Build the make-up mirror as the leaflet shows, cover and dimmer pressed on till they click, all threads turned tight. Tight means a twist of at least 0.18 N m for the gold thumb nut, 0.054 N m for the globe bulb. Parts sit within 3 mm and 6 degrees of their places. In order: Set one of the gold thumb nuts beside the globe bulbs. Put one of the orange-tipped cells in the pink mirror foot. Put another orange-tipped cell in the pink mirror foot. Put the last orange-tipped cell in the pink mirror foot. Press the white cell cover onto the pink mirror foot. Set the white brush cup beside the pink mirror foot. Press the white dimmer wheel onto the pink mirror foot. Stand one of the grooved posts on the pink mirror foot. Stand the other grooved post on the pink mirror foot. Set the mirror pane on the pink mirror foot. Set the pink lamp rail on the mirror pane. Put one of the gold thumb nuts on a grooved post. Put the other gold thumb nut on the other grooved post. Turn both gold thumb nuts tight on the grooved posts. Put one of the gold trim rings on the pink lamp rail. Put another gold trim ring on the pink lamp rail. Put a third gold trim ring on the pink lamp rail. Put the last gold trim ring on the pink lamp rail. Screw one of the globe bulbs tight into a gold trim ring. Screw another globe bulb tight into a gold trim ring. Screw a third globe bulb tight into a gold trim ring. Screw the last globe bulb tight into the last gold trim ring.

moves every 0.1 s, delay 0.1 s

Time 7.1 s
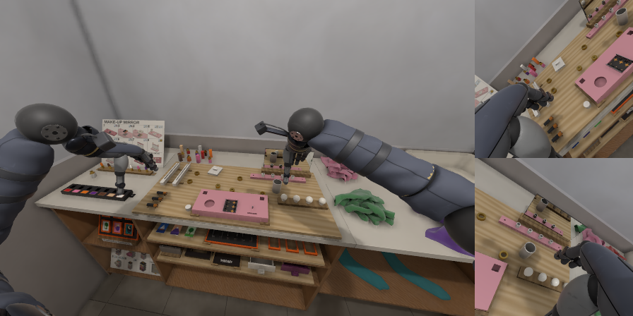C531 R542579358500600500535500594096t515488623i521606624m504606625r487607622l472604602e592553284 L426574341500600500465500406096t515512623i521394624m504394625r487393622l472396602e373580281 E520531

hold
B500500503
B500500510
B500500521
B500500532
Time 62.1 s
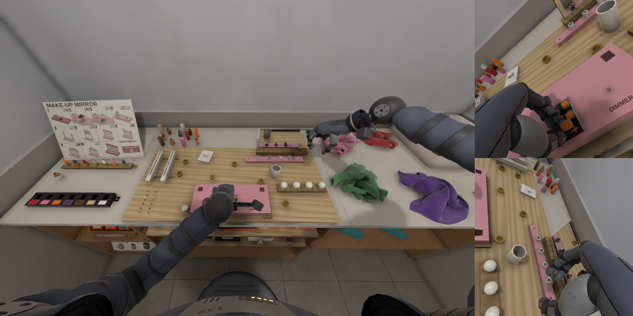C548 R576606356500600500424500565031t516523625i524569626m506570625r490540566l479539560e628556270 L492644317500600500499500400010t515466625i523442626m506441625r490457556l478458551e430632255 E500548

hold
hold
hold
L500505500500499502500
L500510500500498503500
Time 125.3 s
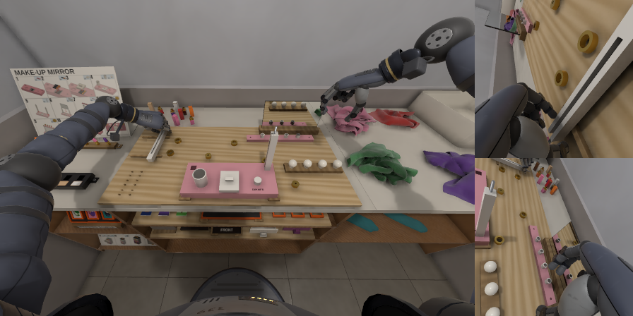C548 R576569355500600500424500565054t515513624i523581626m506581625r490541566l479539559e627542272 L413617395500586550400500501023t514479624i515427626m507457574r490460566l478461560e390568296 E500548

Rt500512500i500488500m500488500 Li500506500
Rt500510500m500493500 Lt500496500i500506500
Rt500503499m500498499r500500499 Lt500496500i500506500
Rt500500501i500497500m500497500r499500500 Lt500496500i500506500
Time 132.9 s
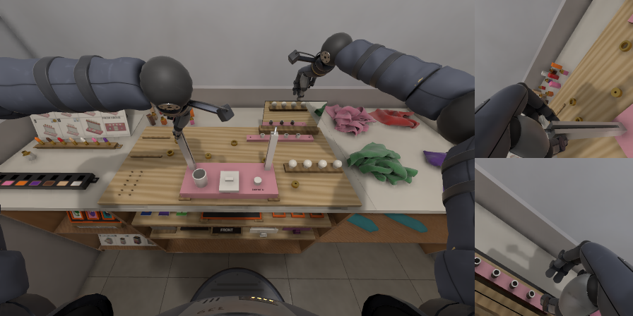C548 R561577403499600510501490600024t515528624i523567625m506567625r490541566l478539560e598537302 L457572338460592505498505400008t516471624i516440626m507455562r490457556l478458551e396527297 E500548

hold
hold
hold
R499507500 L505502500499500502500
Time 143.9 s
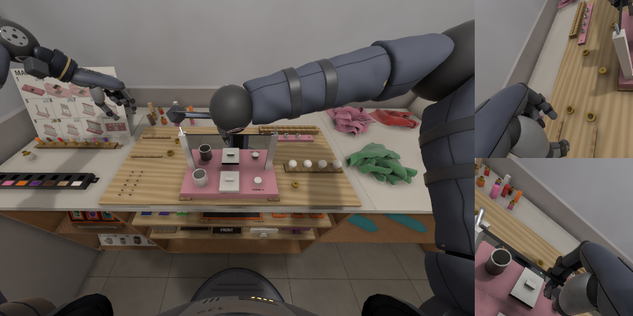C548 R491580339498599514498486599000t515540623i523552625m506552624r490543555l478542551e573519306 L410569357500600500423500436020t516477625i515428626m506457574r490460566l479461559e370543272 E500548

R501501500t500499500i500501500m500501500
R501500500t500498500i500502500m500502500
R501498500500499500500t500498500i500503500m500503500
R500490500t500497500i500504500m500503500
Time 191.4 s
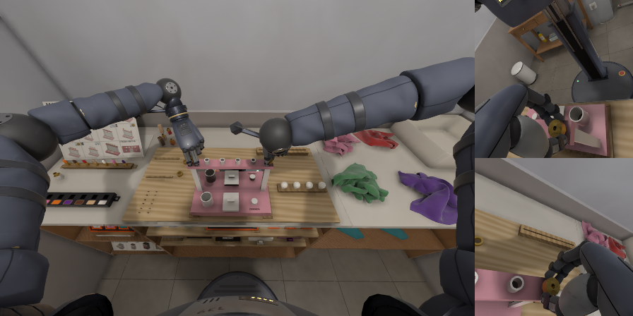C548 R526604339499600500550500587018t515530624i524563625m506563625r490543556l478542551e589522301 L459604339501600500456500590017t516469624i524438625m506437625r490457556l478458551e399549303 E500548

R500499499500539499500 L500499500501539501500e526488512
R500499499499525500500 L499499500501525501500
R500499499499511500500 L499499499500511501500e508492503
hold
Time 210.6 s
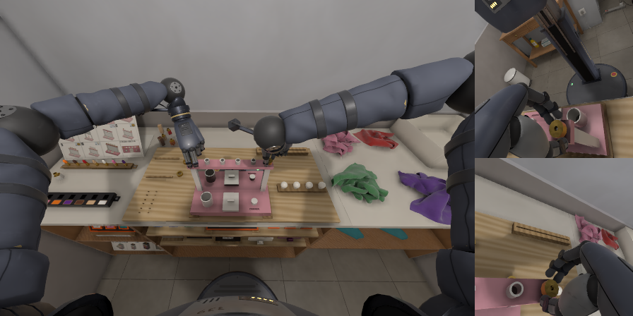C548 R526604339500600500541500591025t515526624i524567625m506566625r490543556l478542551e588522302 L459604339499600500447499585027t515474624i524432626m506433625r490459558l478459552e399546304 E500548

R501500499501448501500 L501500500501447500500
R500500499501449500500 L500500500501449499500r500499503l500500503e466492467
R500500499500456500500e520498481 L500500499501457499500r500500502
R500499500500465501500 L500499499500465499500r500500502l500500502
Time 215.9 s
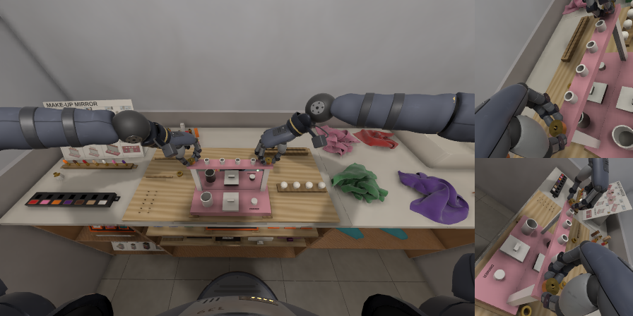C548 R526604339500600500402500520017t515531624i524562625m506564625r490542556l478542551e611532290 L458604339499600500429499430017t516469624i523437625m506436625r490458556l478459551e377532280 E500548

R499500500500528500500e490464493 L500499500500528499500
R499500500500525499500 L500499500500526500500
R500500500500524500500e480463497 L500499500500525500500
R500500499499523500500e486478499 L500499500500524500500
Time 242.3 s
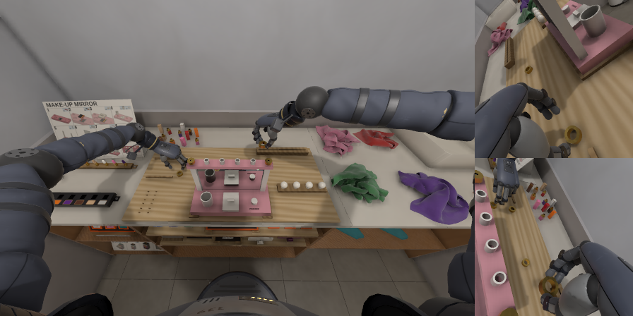C548 R521595351499600502436498576022t515529624i523566625m506565625r490543556l478541551e608535294 L428645365502600500400502500044t515482624i523424625m506423625r490460566l478461560e392566298 E500548

R481510470499511501500
R489516484499506501500
R496514494
hold
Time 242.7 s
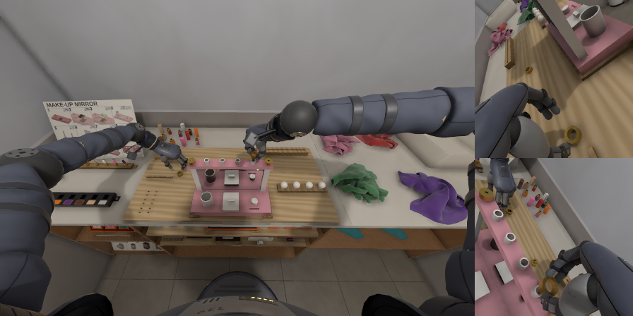C548 R513597339499600502450498586022t515529624i523566625m506565625r490543556l478541551e603534297 L428645365502600500400502500044t515482624i523424625m506423625r490460566l478461560e392566298 E500548

R500501499
hold
hold
R501502500
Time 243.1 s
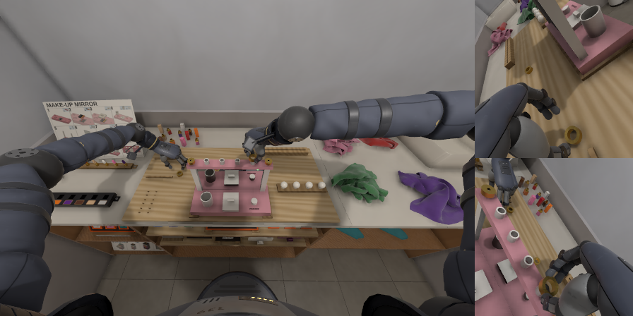C548 R513599338499600502450498587022t515529624i523566625m506565625r490543556l478541551e603534298 L428645365502600500400502500044t515482624i523424625m506423625r490460566l478461560e392566298 E500548

R501504499
R501505499
R501505499e500499500
R500505500
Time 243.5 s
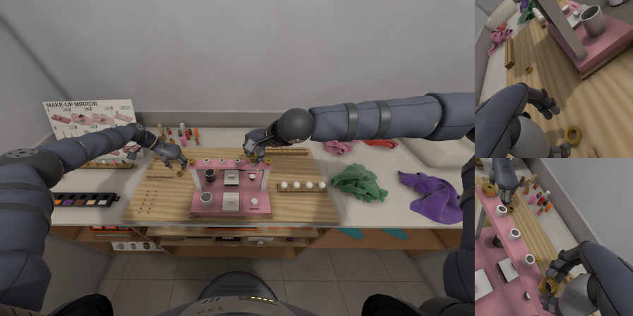C548 R513600338499600502450498586022t515529624i523566625m506565625r490543556l478541551e603535298 L428645365502600500400502500044t515482624i523424625m506423625r490460566l478461560e392566298 E500548

R500504500
hold
R500501500
hold
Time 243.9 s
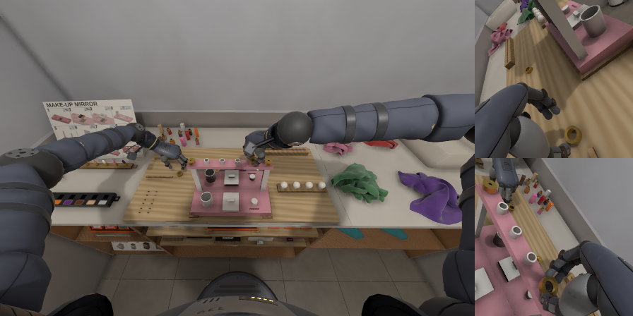C548 R513602338499600502450498587022t515529624i523566625m506565625r490543556l478541551e603535298 L428645365502600500400502500044t515482624i523424625m506423625r490460566l478461560e392566298 E500548

hold
R500502499 L500507500
R500504499 L500515500e505515502
R500506500 L500522500
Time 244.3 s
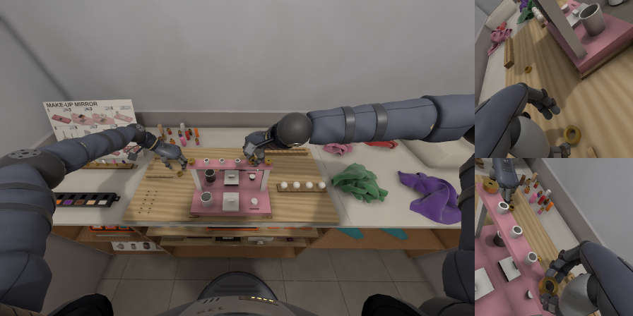C548 R513602338499600502450498587022t515529624i523566625m506565625r490543556l478541551e603536298 L428647365502600500400502500044t515482624i523424625m506423625r490460566l478461560e392567298 E500548

R500505500 L500524500
L500520500500501500500
L500513500
L500506499500500500500
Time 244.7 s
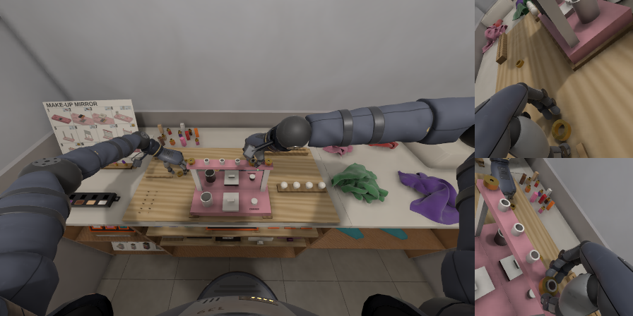C548 R513604338499600502450498587022t515529624i523566625m506565625r490543556l478541551e603537298 L428656365502600500400502501044t515482624i523424625m506423625r490460566l478461560e396574299 E500548

L500502499
R500500500
hold
Rt502509498i499495499m500495499 Lt500496500i500503500m500504500
Rt500503500i500498500m500498500 Lt500488500i500511500m500511500
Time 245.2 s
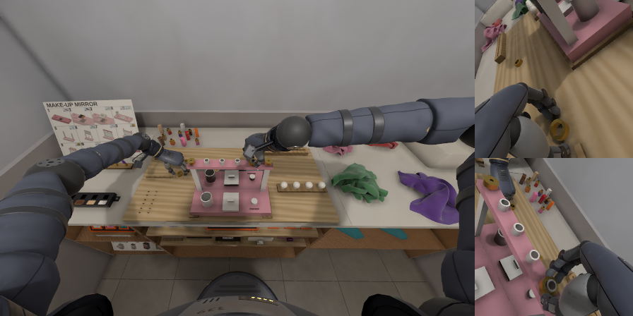C548 R513604338499600502450498587022t515529624i523566625m506565625r490543556l478541551e603537299 L428657365502600500400502501044t515482624i523424625m506423625r490460566l478461560e397575299 E500548

Rt500499500i500501500m500501500 Li500511500m500511500
Rt500498500i500502500m500502500 Lt500496500i500501500m500501500
Rt500497500i500503500m500504500 Lt501492498i500503499m500503499r500500498l501500498
Rt500497500i500504500m500504500 Lt501487497i499505499m500505498r500500497
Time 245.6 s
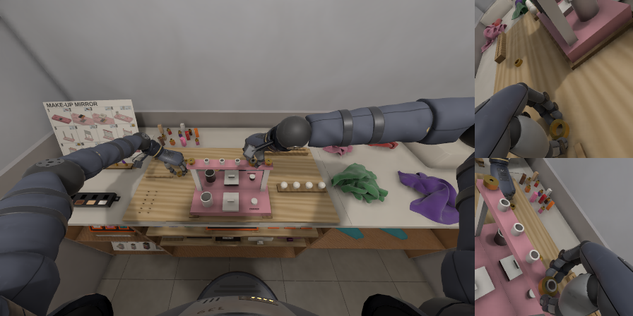C548 R513604338499600502450498587026t515527624i524568625m506567625r490543556l478541551e603537299 L428657365502600500400502501027t515474624i524432625m506432625r490460566l478461560e397575299 E500548

Rt500497500i500502500r500499501l500499501 Lt501487497i499507499m500507498l501500497
Rt500497500i500501500m500502500r501497503l501498503 Lr500500497
Rt500497500i500501500m500502500r500498506l501499505 Lt501488496i499508498m500506498r500500497l501500497
Rl501499503 Lt501490498i499506499m500505499
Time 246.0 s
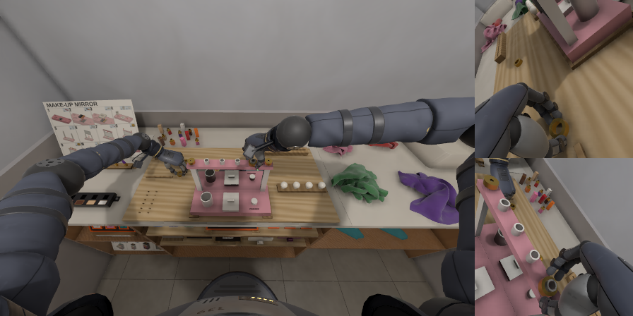C548 R513604338499600502450498587033t515523624i524571625m506571625r490540558l478540553e603537299 L428657365502600500400502501022t515471624i523433625m506434625r490460562l479461556e397575299 E500548

R500498501r500500503l500500502 L500499500t501492498i500505499m500504499r500499497l500500498
R499490502r500500502l500500502 L500491500l500500498
R497483507500499500500r500500502 L502480499500498500500r500499497l500500498
R490486525499494500500r500500502 L507463496500493500500l500499498
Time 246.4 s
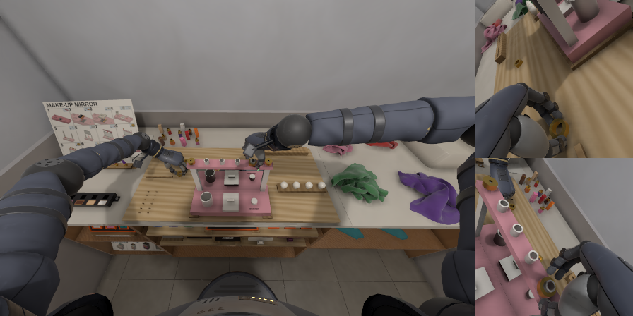C548 R513602338499600502450498587035t515522624i524572625m506572625r490540562l478539556e602536298 L428656365502600500400502501023t515471624i524433625m507434625r490459559l479461554e396574299 E500548

R482495545497490501500r500500502l500500502 L513450492500489500500e470463484
R478509555497487502500r500500502 L516443491500486500500r500499499l500499499e471460482
R478522555497485503500r500500502 L517442490500485500500e475461480
R482538547497485504500l501500501 L518441489500485499500t501489497i499506498r500499499l500499499
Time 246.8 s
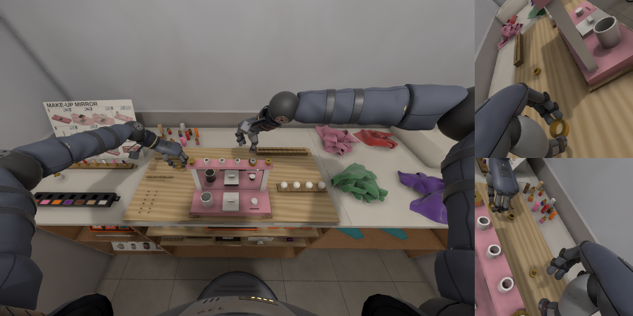C548 R505601357498600497437500578036t515522624i524572625m506572625r490540565l478539558e591539306 L433633362501600501401501483022t515471624i524433625m507434625r490458557l478459552e382557290 E500548

R486549538498486504500 L519439489499485499500t502488497i498507498m499505498r500499499
R490558530498486503500 L521441487499485500500t502487497m499506498e490466485
R491560527498486503500 L525443486500484500500e493463485
R492560524499488503500 L531450482499483500500
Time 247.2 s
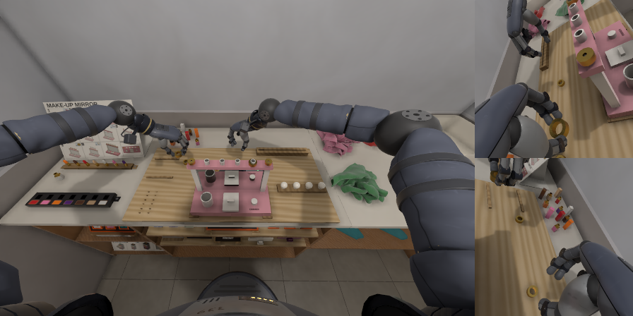C548 R500619372494600493424500564036t515522624i524572625m506572625r490540566l479539559e582555311 L440611358502600501406502465022t515471624i523433625m506435625r490458556l478459551e378546285 E500548

R492556520499489503500 L538458478499482499500
R495545512499492502500 L545473474499483499500
R498531505500496502500 L548488471500484500500e515467505
R500516501 L544501473500487500500e518474510
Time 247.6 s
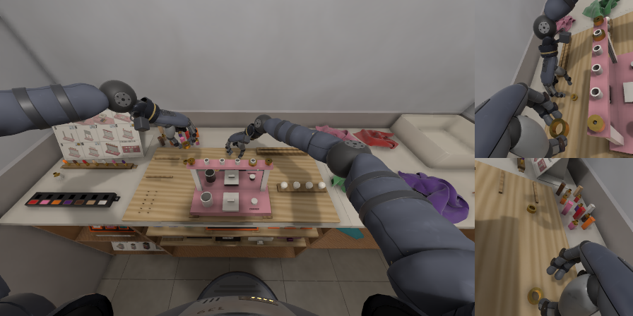C548 R496641380492599488414499552036t515522624i524572625m506572625r490540566l479539559e566575312 L456594349502600501418502443022t515471624i523433625m506435625r490457556l478459551e378532281 E500548

L537508478499490499500e516489513
L524513487499493499500e511501513
L511515494500496499500
L503510498
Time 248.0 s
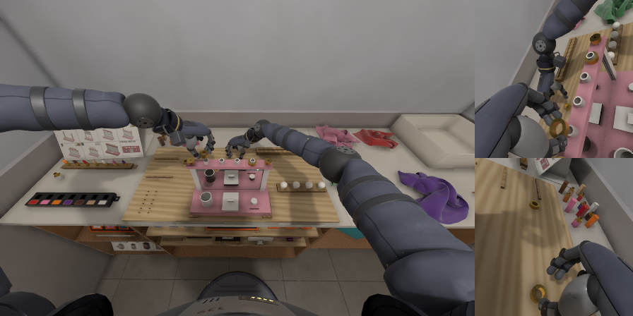C548 R496645381491599489414497551036t515522624i524572625m506572625r490540566l479539559e563578312 L471596339501600501428502431022t515471624i523433625m506435625r490457556l478459551e384525286 E500548

hold
Lt500488496m501504499
hold
L500501500
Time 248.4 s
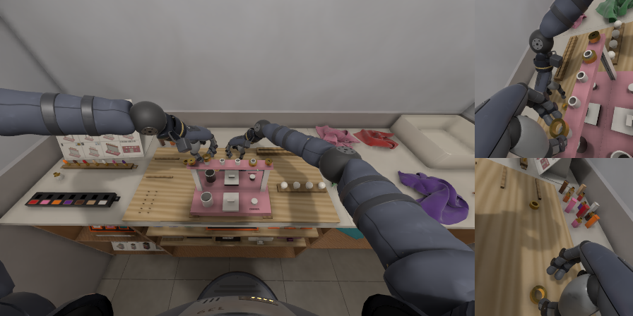C548 R496646380491599489414498551036t515522624i524572625m506572625r490540566l479539559e564578312 L472599339502600502429503430022t515471624i523433625m506435625r490457556l478459551e385527287 E500548

L498503500t501492498i500505499m500503499
L498504500
L499504500
L500504500
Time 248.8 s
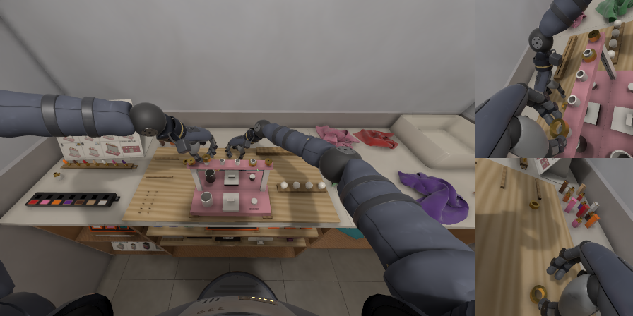C548 R496646380491599489414498551036t515522624i524572625m506572625r490540566l479539559e564578311 L472600339502600502429503430022t514471624i524433625m507434625r490457556l478459551e385527287 E500548

L500505500
L500505500
hold
hold
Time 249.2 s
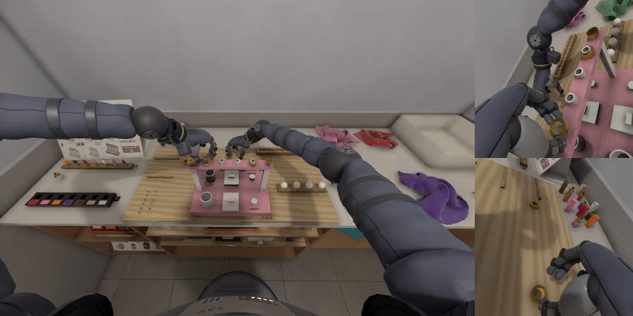C548 R496646380491599489414498551036t515522624i524572625m506572625r490540566l479539559e564578311 L472602339502600502429503430022t514471624i524433625m507434625r490457556l478459551e385528288 E500548

hold
R500507500 L500502499
R500515500 L500505500
R500521500 L500506500t503492499
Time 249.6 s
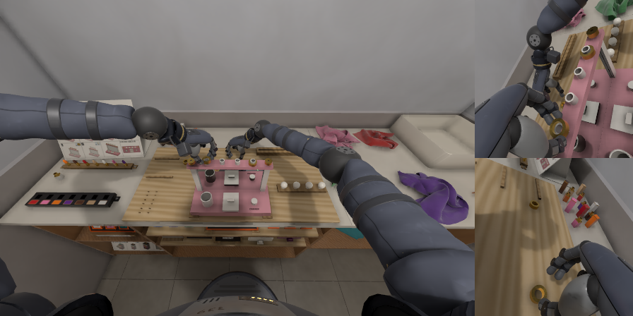C548 R496647381491599489414498551036t515522624i524572625m506572625r490540566l479539559e563579311 L472602339502600502429503430022t514471624i524433625m507434625r490457556l478459551e385528288 E500548

R500522501 L500504500
R500519500500500499500 L500502500
R500512499
R500505500
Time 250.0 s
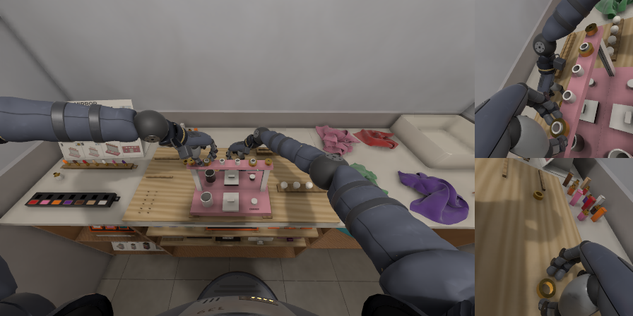C548 R496655380491599489414498551036t515522624i524572625m506572625r490540566l479539559e558584310 L472604339502600502429502430022t516471624i524433625m507434625r490457556l478459551e385529288 E500548

hold
R500500500
hold
Rt500504500i500496500m500496500 Lt500494498i499504499m500502499
Rt500505500i500495500m500495500 Lt500498500i500502500m500501500
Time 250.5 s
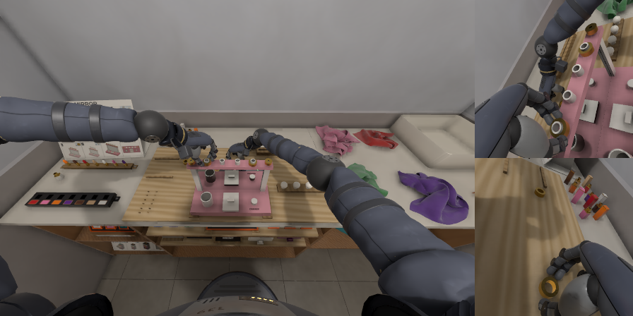C548 R496657380492599489414498551035t515522624i524572625m506572625r490540566l479539559e557584310 L472604339502600502429503430022t516471625i524433625m507434625r490457556l478459551e385529288 E500548

Ri500495500m500495500 Lt500501500i500499500m500499500
Rt500504500i500495500m500495500 Lt500502500i500498500m500498500
Rt500499500i500499500m500499500 Lt500503500i500496500m500496500
Rt500505499i500498499m500498499r500500499 Lt500504500i500495500m500495500
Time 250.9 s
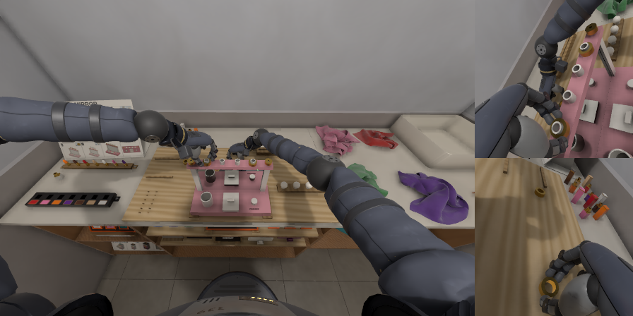C548 R496657380492599489414498551025t515526624i524566625m506566625r490540566l479539559e557584310 L472604339502600502429503430026t515473625i524432625m507433625r490457556l478459551e385529288 E500548

Rt501511497i499496498m500497498r500500497l500500497 Lt500509500i500492500m500492500r500500503l501501504
Rt501514497i499494499m500495498 Li500495500r500501504l500501503
Rt501512497i499494499m500495498r500500497 Lm500496500r500502507l501502506
Ri499493498m500494498r500500497l501501498 Lr500501504l500500503
